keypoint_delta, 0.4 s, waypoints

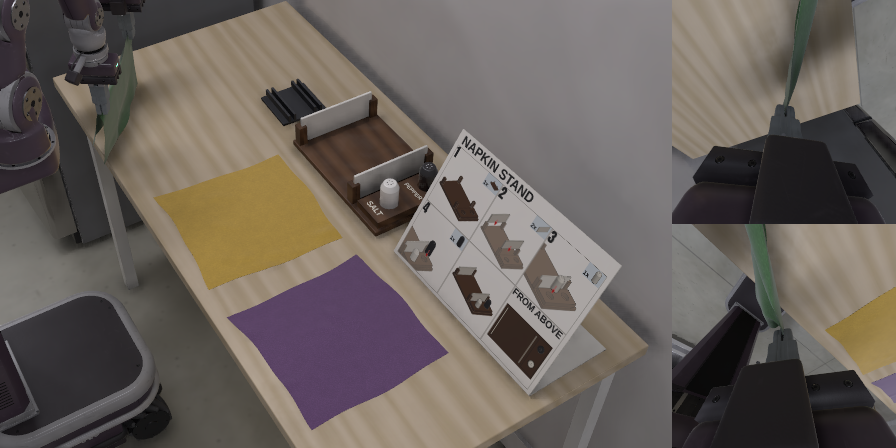R -502 1238 1551, 0 100 -5, 100 0 -6, 2. L -491 1239 1832, 0 100 3, -100 0 6, 2. Base. Camera 1404, 0 72 70, 100 0 0

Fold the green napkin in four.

R547553499495500500503500499 L548554499495500501504500500 B500500500
